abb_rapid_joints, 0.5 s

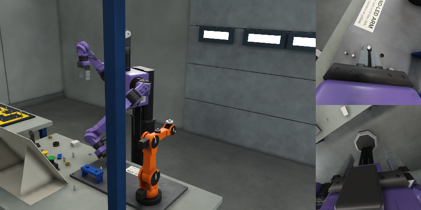R joints 151 40 70 114 -3 -114 105, 341 -111 440, 0 0 -100, 0 -100 0, 94. L joints 98 43 38 79 -63 -104 7, 465 476 41, -33 62 -71, 88 47 0, 10. Torso joints 746. Base. Camera 1290 1849 925, -61 -73 -31, -77 64 3
T_ROB_R: MoveAbsJ [151.3,39.8,70.0,114.2,-2.5,-114.0,104.8], vmax, fine, tool0;
T_ROB_R: g_MoveTo 94.0;
T_ROB_L: MoveAbsJ [98.1,42.9,38.5,78.8,-62.9,-103.8,6.8], vmax, fine, tool0;
T_ROB_L: g_MoveTo 10.2;
Set_torso [746.2];
Set_base [0.0,0.0,0.0];

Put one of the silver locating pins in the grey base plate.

T_ROB_R: MoveAbsJ [151.0,39.4,70.0,113.8,-2.6,-113.9,104.7], vmax, fine, tool0;
T_ROB_L: MoveAbsJ [96.9,42.3,38.6,77.3,-63.2,-102.9,5.9], vmax, fine, tool0;
T_ROB_L: g_MoveTo 0.2;
Set_base [-0.1,0.0,0.0];
